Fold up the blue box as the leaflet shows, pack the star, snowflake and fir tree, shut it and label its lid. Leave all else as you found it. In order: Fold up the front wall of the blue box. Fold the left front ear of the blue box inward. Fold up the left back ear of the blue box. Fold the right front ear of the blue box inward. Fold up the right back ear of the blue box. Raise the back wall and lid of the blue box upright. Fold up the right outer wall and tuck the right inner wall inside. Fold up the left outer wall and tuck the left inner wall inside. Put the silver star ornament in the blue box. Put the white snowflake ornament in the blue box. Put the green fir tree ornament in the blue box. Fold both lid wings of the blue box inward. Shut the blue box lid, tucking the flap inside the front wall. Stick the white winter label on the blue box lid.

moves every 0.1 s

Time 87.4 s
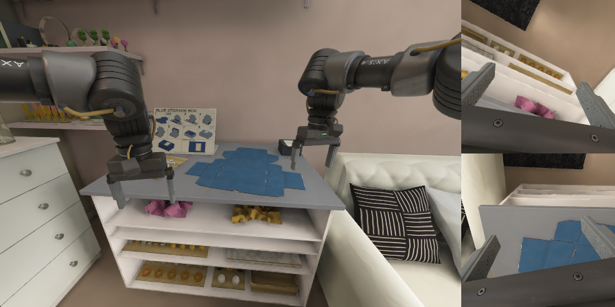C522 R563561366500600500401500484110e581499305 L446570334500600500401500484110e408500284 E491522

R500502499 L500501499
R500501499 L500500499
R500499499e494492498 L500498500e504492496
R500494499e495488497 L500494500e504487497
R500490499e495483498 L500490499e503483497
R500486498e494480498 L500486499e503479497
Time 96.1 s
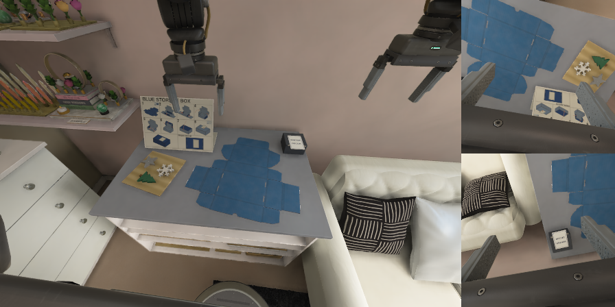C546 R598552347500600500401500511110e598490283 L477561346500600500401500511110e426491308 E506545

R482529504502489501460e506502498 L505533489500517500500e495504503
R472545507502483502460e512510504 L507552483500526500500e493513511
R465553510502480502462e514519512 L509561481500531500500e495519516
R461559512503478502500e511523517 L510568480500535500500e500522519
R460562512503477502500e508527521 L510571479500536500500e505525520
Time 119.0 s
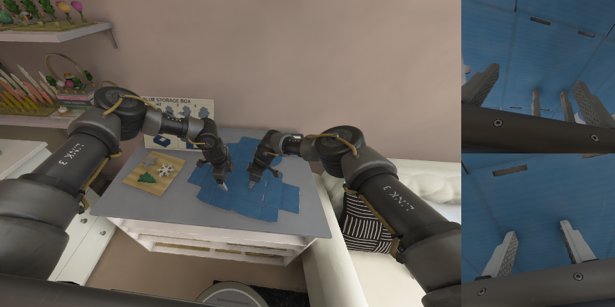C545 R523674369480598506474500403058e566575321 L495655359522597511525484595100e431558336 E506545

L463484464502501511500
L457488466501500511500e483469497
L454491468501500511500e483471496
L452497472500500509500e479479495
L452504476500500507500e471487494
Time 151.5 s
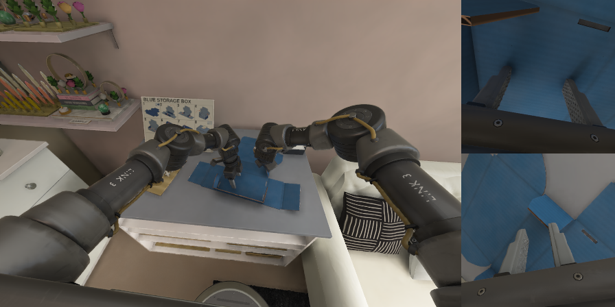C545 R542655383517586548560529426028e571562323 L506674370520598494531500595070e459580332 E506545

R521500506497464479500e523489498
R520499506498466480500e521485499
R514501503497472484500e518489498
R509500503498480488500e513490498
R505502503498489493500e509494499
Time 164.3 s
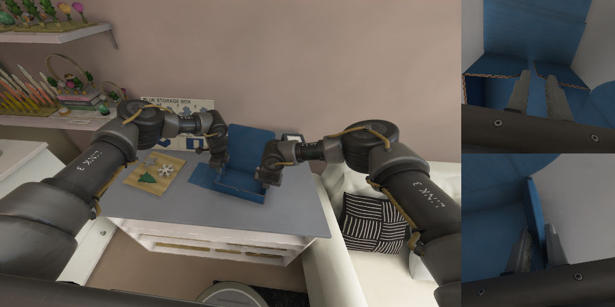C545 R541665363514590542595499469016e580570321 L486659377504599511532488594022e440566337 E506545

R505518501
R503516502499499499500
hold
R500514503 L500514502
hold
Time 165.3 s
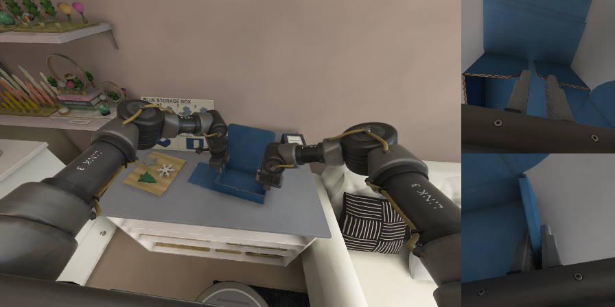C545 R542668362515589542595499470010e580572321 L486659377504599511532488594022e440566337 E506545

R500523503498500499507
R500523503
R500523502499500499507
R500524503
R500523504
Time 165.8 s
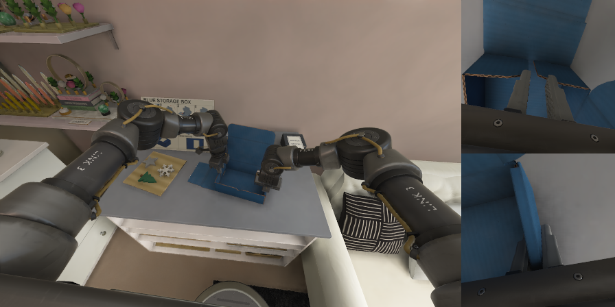C545 R542672362514591539595498469010e579575321 L486659377504599512532488594022e441566337 E506545

R501521505503499498507
R501519505
L501514502
hold
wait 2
L498501500499500500500
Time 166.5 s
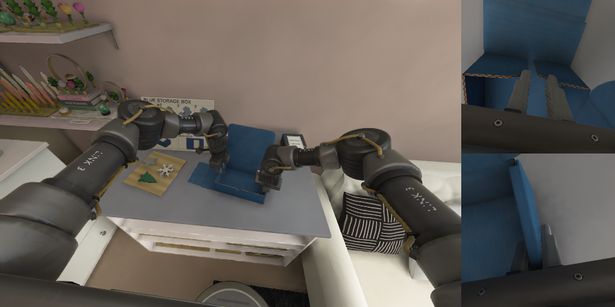C545 R542672362514592538595498469010e579575321 L486659377504599512532488594022e441566337 E506545

L494489499501500500479
L489486500503505500500
L486488504505512501500
L479498508507522504500
L473505513510530506500
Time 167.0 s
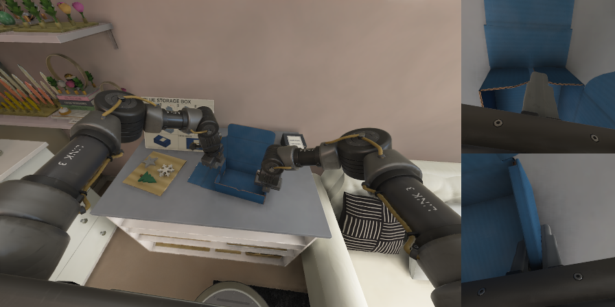C545 R542673362514592537595498469010e579575320 L479653377504598520550481584000e431560337 E506545

L468510515511535507500
L467510516512537508500e466485496
Re494501501 L467509516512538508500
L468510515512538508500e460494493
L467514516511538509500e458502491
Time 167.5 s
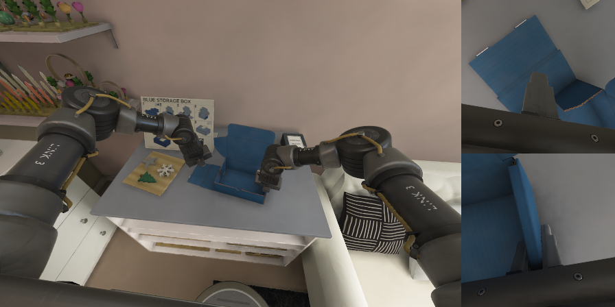C545 R542672361514592537595498469010e579574320 L463656383509593536592478534000e415557335 E506545

L466519518511538510500e459509489
L466524521510537512500e466514489
L466527521510536513500e472515490
L472524519508530512500e480513492
L479521514506522510500e483511492
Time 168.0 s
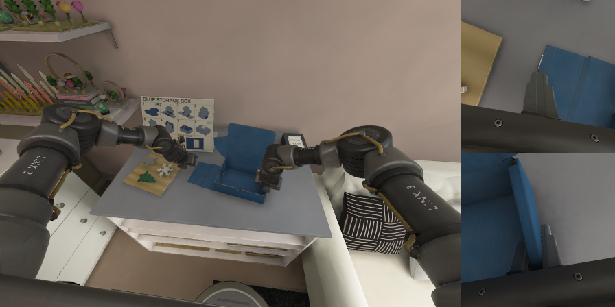C545 R542672361514592537595498469010e579574320 L447665390514589544597496476000e401566330 E506545

L490513510504512505500
L496508506
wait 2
L501504503
hold
L500508502499500501500
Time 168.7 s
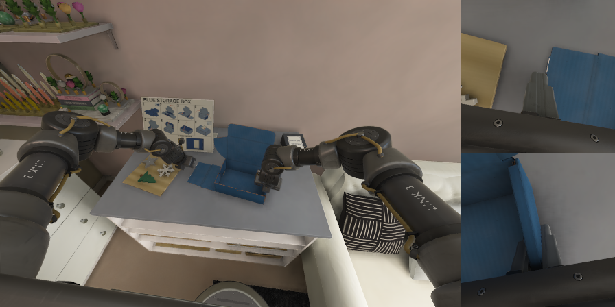C545 R542673361513592537595498469010e579574320 L445667391515588545595500470000e398570329 E506545

L499516500498499501500
L499523499
L500524501
L502519502
L505511502
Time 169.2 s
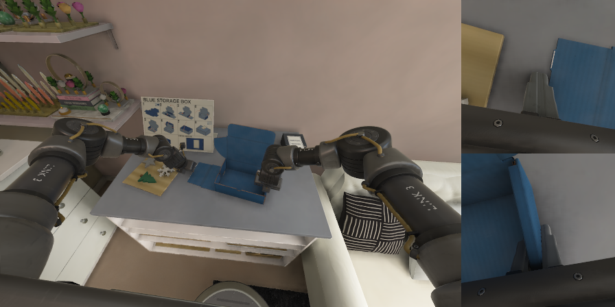C545 R542673361513592537595498470010e579574320 L445674390513589544596500470000e401574329 E506545

L507506501
L509506500
L509506501
hold
L506501502
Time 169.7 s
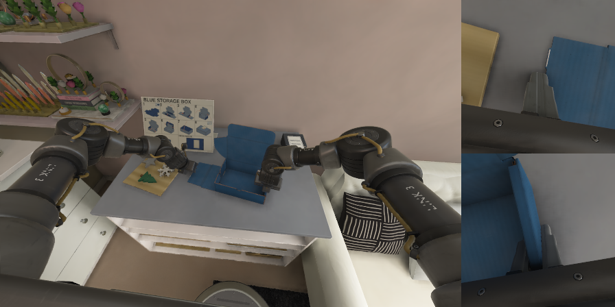C545 R542673362513592537595498470010e579574320 L447674390513589545596501471000e402575330 E506545

L507492502
L510482501
L514477500
L519478498
L523481497
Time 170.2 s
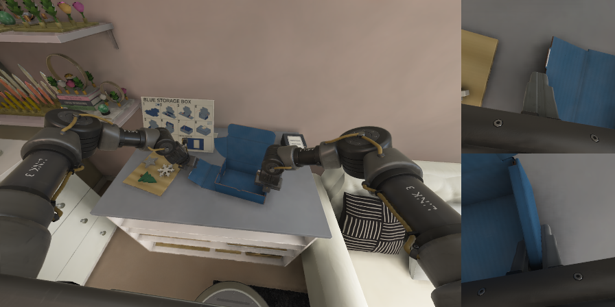C545 R542673362513592537595498470010e580574320 L450664389512589545596502471000e401568330 E506545

L525486497
L527490496
L518494500499501497500
L501497506498501494500
L482502513497500492500e476493491
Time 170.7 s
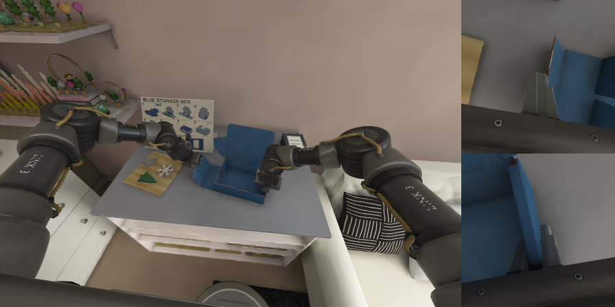C545 R542673361513592537595498470010e578574320 L454658388516589544596497471000e401565331 E506545

L474510515497500490500e473499489
L474518513498500490500
L478524511498499491500
R501517506 L485520509499499493500
L492513506
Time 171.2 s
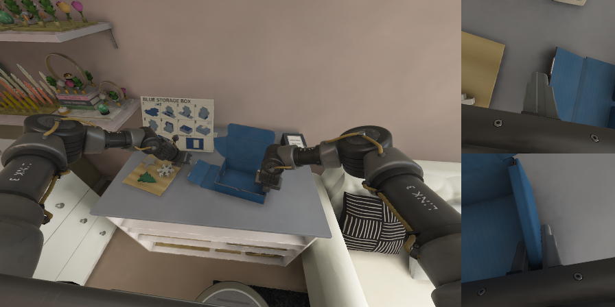C545 R542672361513592537595498470010e579574320 L444664392528587541594483471000e392569326 E506545

hold
hold
hold
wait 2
R502517506 L502504504
hold
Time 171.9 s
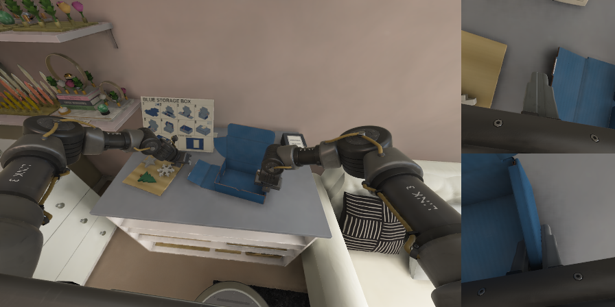C545 R542672361513592537595498470010e579574320 L444664392528586542594483471000e391570326 E506545

hold
hold
L501513503499500498500
L503522502499500495500
L504527501499500494500
L506524501499500494500
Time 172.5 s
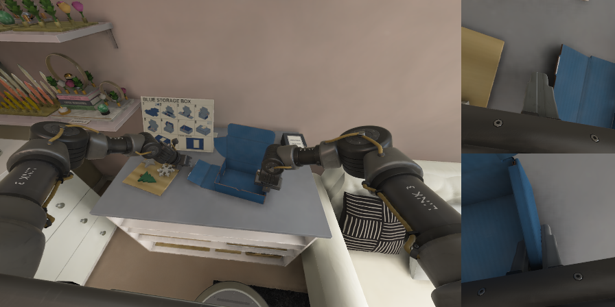C545 R542672361513592537595498470010e579574320 L445669392532585541593478472000e392575325 E506545

L509518500499500494500
L511511500499500494500
L510500501499500495500
L508490501498500496500
L510482501498500497500
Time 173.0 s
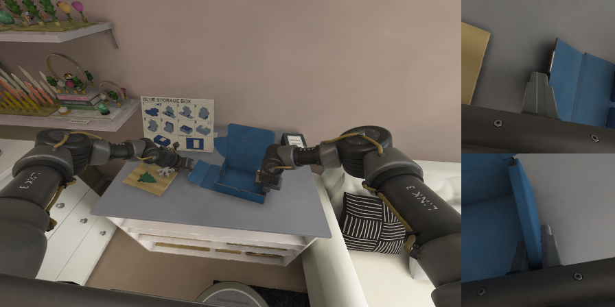C545 R542672361513592537595498470010e579574320 L449671390540583540591470472000e391578324 E506545

L514480499498500497500
L521483497
L527487496499501498500e502483504
L531490494499501500500e508484507
L532488494499501502516e512482509
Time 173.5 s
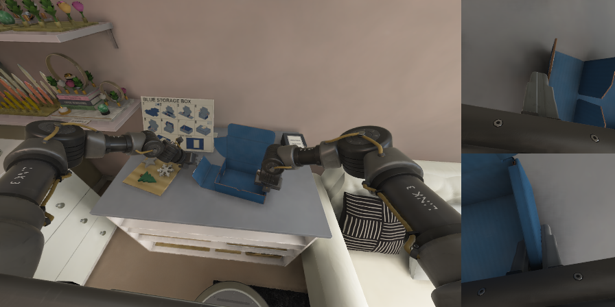C545 R542672362513592537595498470010e579574320 L459661388543582539590466472000e392572326 E506545

L531485494499501506500e518476512
L531481495499501509530
L533482494499501512500
L534486494499501513523
L536493494498501513500
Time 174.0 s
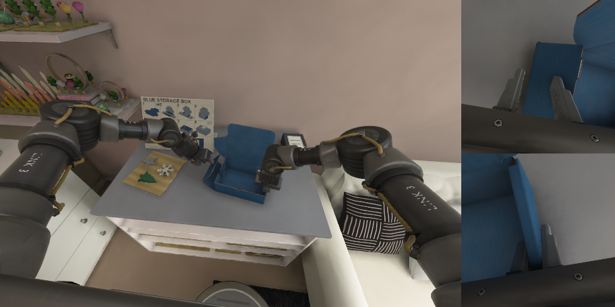C545 R542672362513592537595498470010e579574320 L473651383530588537594480471043e405563332 E506545

L537500493498501513513
L536508493498500512500
L533514494499500512500
L523522497500500509500
L513528501501500506478
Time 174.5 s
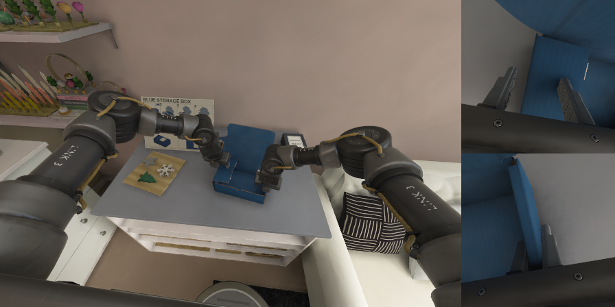C545 R542672362513592537595498470010e579574320 L488653378514592536595497470056e428561337 E506545

L505533504502500503500
L503533505503500501464
L499530505504500500500e501510499
L496525505504500499490e496507499
L497523503502500500490e497506499
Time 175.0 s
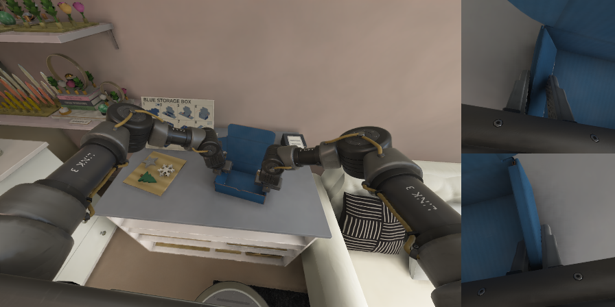C545 R542673362513592537595498470010e579575321 L489664379512590542595501470023e432569337 E506545

L495523504500500502490e501503500
L495517504499500503490e501501500
L498513504500500502491e500499500
L499510503500500501492e499497500
L500509503500500501493e502494501
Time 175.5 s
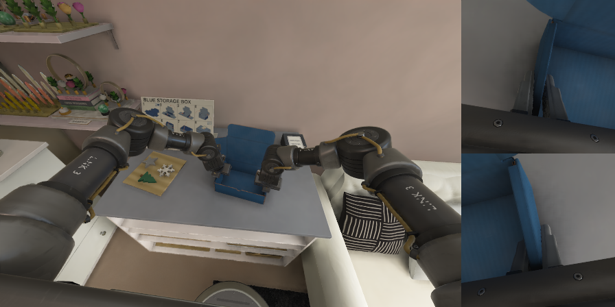C545 R542673362513592537595498470010e579575320 L488668380512590542595501470012e432572336 E506545

L500509503499500502494
L501509503499500502494
L501509503499499502495
L501508503500499502495
hold
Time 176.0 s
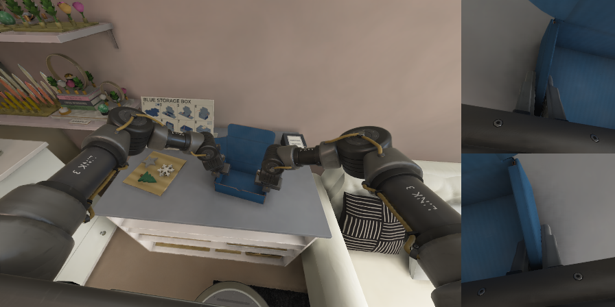C545 R542672362513592537595498470010e579574320 L487668380512590542595501470009e432571336 E506545

hold
hold
hold
hold
L502513502500500502507
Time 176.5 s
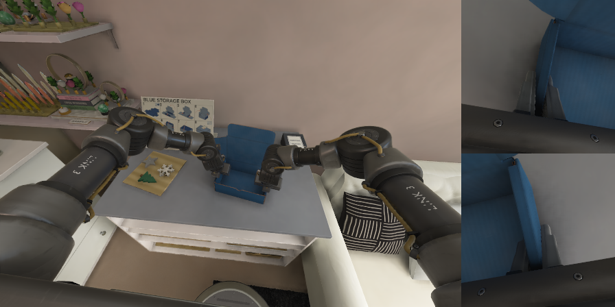C545 R542672362513592537595498470010e579574320 L487668380512590542595501470009e432571336 E506545

L502518502
L502523502
L501525502499500501507
L501524502
L502526503
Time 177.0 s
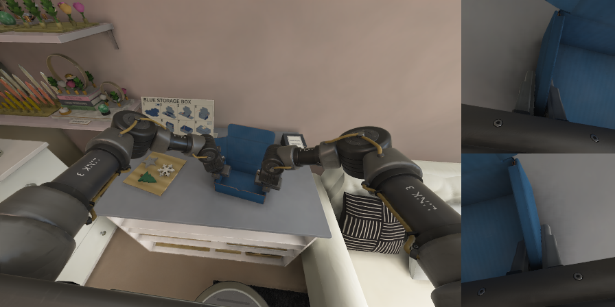C545 R542673362513592537595498470010e579575321 L487671380511591540596502471010e433574336 E506545

L502524504
L502522505504501500507
hold
hold
hold
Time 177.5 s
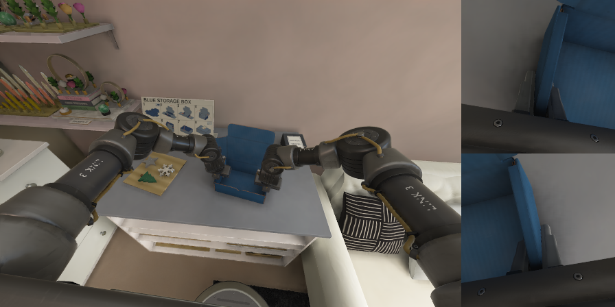C545 R542673362513592537595498470010e579575321 L487672380510592539596502471010e434574337 E506545

R501513506505499497518 L503515505504501499518
R501508506 L503510505
R501503507 L503505506
R501499507 L502501506
R501500506505500498500 L502501506
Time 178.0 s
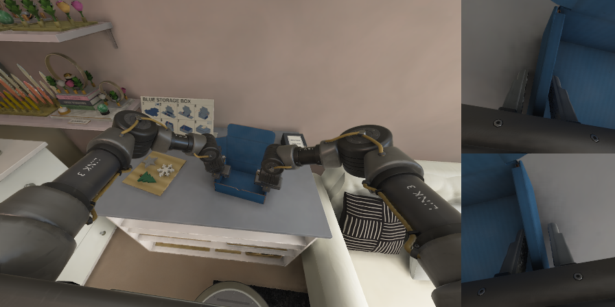C545 R542671361514591538596498471028e579573320 L487672378510592538595502470028e433573335 E506545

R501500503 L501501503
R499489496 L499490497
R497474489502500500500 L497475490502500499500
R495458482502500502500 L494458482501500498500
R497451476501500502500 L489450478500500498500e473453502
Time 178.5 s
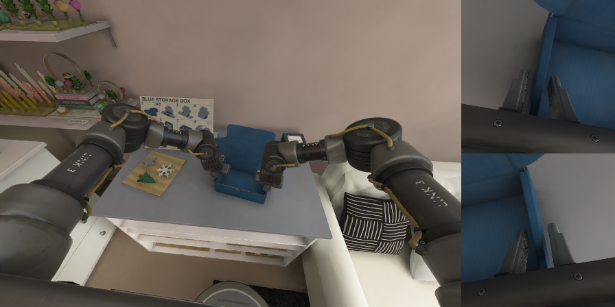C546 R541662357514590542596499471028e581567319 L486663374511590541595502470028e428567334 E506545

R507455469498500502500 L478454479498500499500
R518464465495500502500e526457494 L465463482495500501500
R530470459493500502500e534450489 L452470484492500502500
R535472456492500502500e537452485 L446472485491500502500
R533476459492501502500e536461483 L450476486492500502500
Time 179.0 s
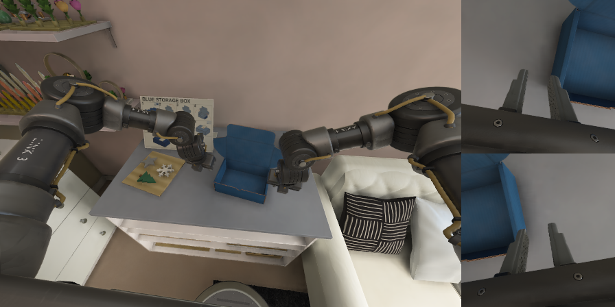C546 R550643340510593536596501471028e594548316 L469643365511593534595500470028e409550331 E506545

R525483468493501502500 L462482488494500502500
R515492482 L479491493
hold
hold
hold
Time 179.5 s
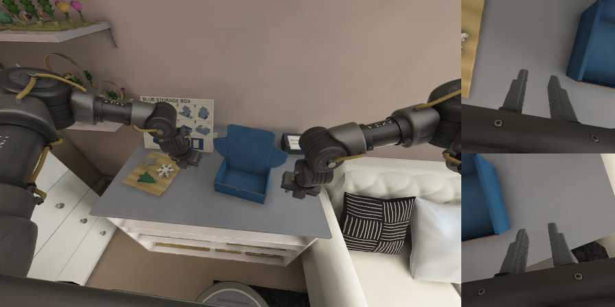C546 R557638332509595530596501470028e602543312 L458638363509595529595500470028e400545328 E506545

hold
hold
R500501499
R500500498 L500500499
R500500497 L500500498
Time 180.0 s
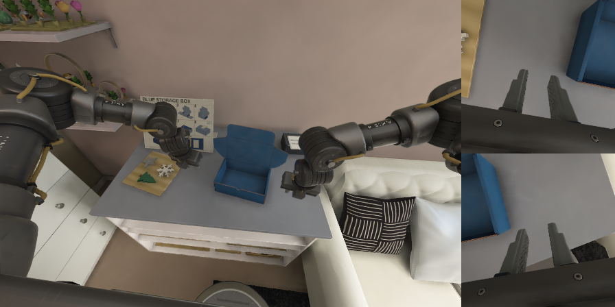C546 R557638332509595530595500470028e602543312 L458638362509595529595500470028e400545328 E506545

R500499497 L500499497
R500500498
L500500499
R500502500
hold
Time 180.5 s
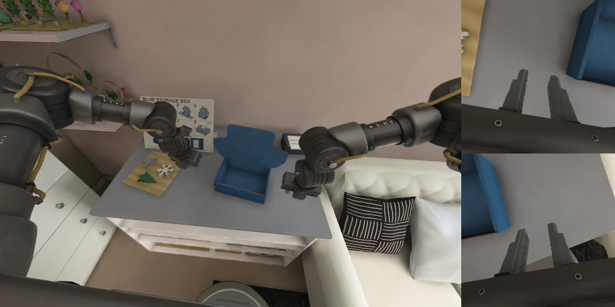C546 R557637331509595530595500470028e602543312 L458637362509595529595500470028e400545328 E506545

hold
R500497500e500488498 L500498500e500489499
R500490500e500480498 L500490500e500482499
R500481500e500472498 L501481500e500474499
R500476499e501467498 L500476499e499469499
